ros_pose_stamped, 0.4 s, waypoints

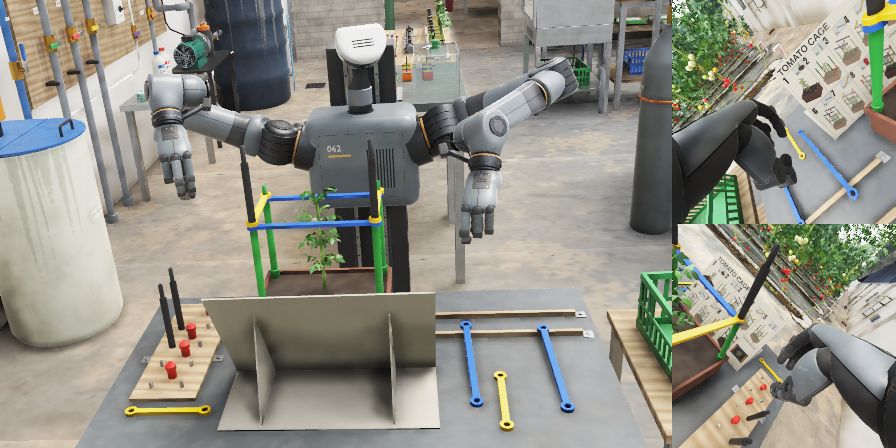R 501 -342 375, 7 4 -100, 95 29 8, 30, tips 17 24 123, 26 70 125, 6 70 124, -13 40 66. L 558 246 262, 0 0 -100, -98 18 0, 14, tips 17 -25 108, 26 -68 109, 6 -44 75, -13 -41 67. Base. Camera 1913 137 910, -91 -11 -40, -9 99 -8
right_pose: {position: {x: 0.5009, y: -0.3416, z: 0.3750}, orientation: {x: 0.596, y: 0.802, z: 0.036, w: 0.019}}
right_gripper: {position: 0.0295}
right_thumb: {thumb_x: 0.0169, thumb_y: 0.0238, thumb_z: 0.1233}
right_index: {index_x: 0.0256, index_y: 0.0697, index_z: 0.1248}
right_middle: {middle_x: 0.0056, middle_y: 0.0699, middle_z: 0.1243}
right_ring: {ring_x: -0.0131, ring_y: 0.0402, ring_z: 0.0662}
left_pose: {position: {x: 0.5575, y: 0.2457, z: 0.2621}, orientation: {x: -0.641, y: 0.768, z: -0.002, w: 0.001}}
left_gripper: {position: 0.0140}
left_thumb: {thumb_x: 0.0172, thumb_y: -0.0251, thumb_z: 0.1077}
left_index: {index_x: 0.0259, index_y: -0.0676, index_z: 0.1088}
left_middle: {middle_x: 0.0056, middle_y: -0.0437, middle_z: 0.0750}
left_ring: {ring_x: -0.0131, ring_y: -0.0405, ring_z: 0.0665}
base: {forward: 0.0000, left: 0.0000, turn_left: 0.000}

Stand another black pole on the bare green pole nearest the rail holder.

right_pose: {position: {x: 0.4740, y: -0.4063, z: 0.2479}, orientation: {x: 0.599, y: 0.800, z: 0.029, w: 0.016}}
right_gripper: {position: 0.0300}
right_thumb: {thumb_x: 0.0170, thumb_y: 0.0238, thumb_z: 0.1234}
right_index: {index_x: 0.0259, index_y: 0.0697, index_z: 0.1248}
right_middle: {middle_x: 0.0056, middle_y: 0.0701, middle_z: 0.1243}
right_ring: {ring_x: -0.0134, ring_y: 0.0410, ring_z: 0.0655}
left_pose: {position: {x: 0.5578, y: 0.2460, z: 0.2619}, orientation: {x: -0.641, y: 0.768, z: -0.002, w: 0.001}}
left_gripper: {position: 0.0143}
left_thumb: {thumb_x: 0.0173, thumb_y: -0.0245, thumb_z: 0.1075}
left_index: {index_x: 0.0260, index_y: -0.0678, index_z: 0.1094}
left_middle: {middle_x: 0.0056, middle_y: -0.0437, middle_z: 0.0751}
left_ring: {ring_x: -0.0133, ring_y: -0.0405, ring_z: 0.0661}
